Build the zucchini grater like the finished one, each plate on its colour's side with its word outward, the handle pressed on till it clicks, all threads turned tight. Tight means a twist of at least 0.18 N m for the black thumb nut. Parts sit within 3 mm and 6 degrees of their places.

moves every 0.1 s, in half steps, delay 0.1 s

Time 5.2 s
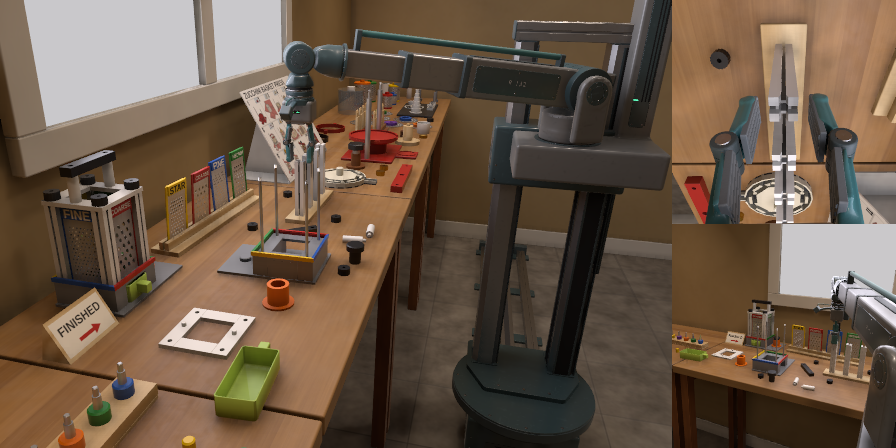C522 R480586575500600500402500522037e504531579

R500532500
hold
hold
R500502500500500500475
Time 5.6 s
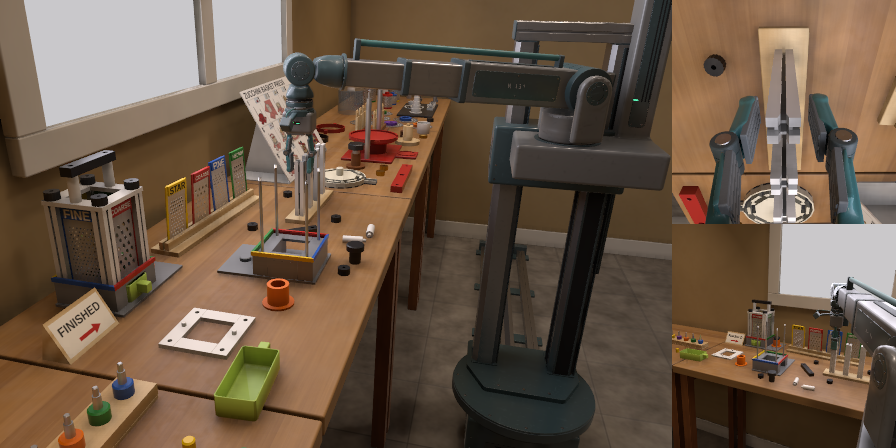C522 R480592575500600500402500522037e505536579

hold
hold
hold
hold
hold
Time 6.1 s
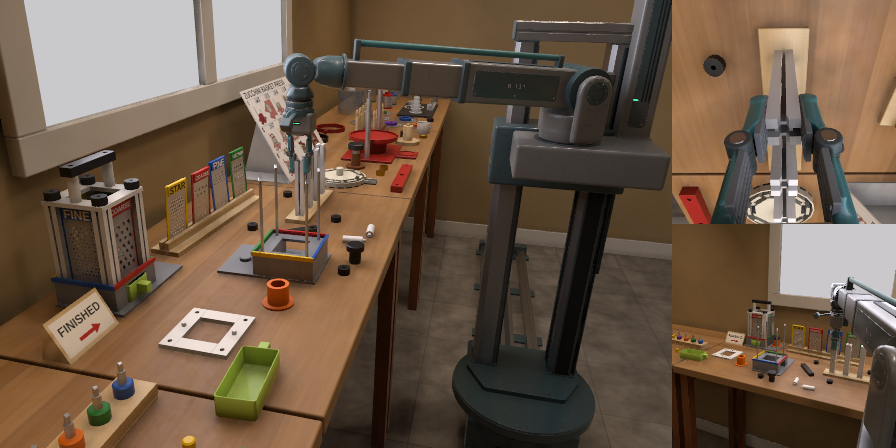C522 R480592575500600500402500522022e505537579

hold
hold
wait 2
R500476500
R500454500
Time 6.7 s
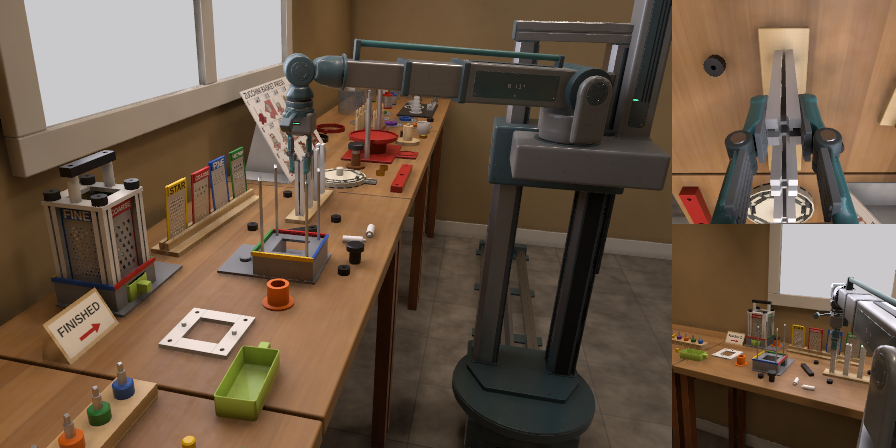C522 R480592575500600500402500522021e505537579

R500436500
R500434497
R499436484
R497432467
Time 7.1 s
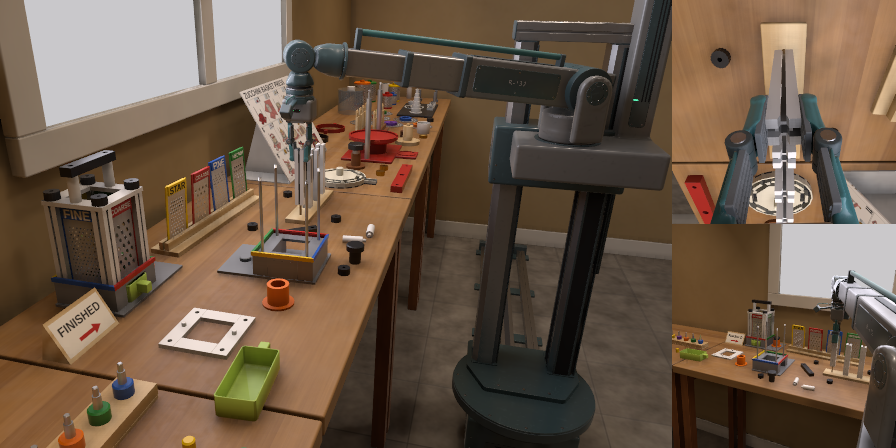C522 R480583575500600500402500522021e505529579

R494420443
R490406425
R486398409
R487396398
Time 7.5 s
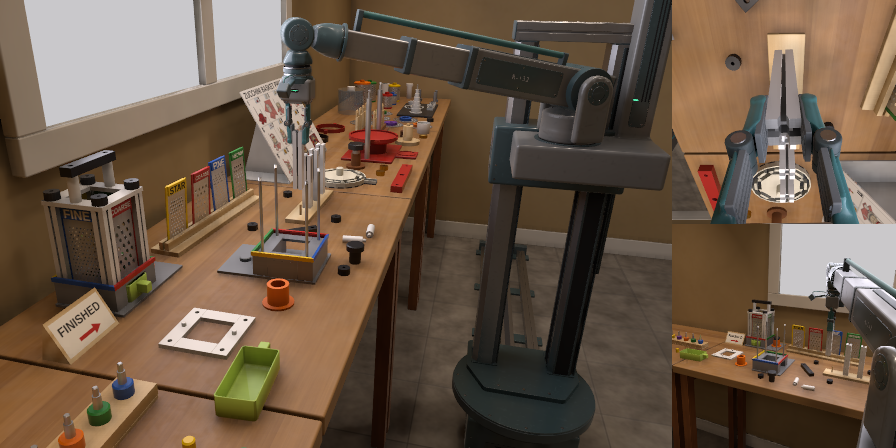C522 R479570567500600500402500522021e503518572

R486396391
R484400386
R482410380
R479422375
